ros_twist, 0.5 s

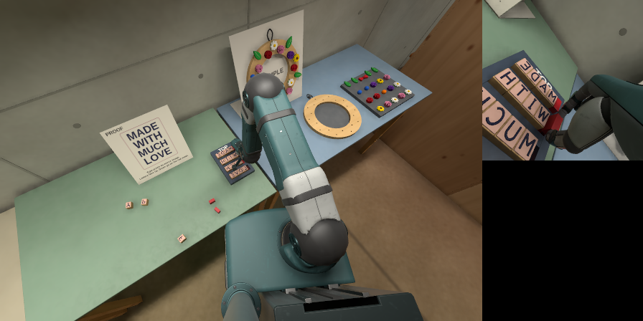R 553 134 52, 19 -12 -97, 88 45 12, 13, tips 15 28 124, 15 65 125, 6 45 63. Base. Camera 5 168 945, 48 -4 -87, -8 -100 0

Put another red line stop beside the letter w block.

twist: {linear: {x: -0.004, y: 0.001, z: -0.012}, angular: {x: 0.00, y: 0.05, z: 0.01}}
gripper: {position: 0.000}
thumb: {thumb_x: 0.000, thumb_y: 0.000, thumb_z: 0.000}
index: {index_x: 0.000, index_y: 0.000, index_z: 0.000}
middle: {middle_x: 0.000, middle_y: 0.000, middle_z: 0.000}
cmd_vel: {linear: {x: 0.000, y: 0.000}, angular: {z: 0.000}}
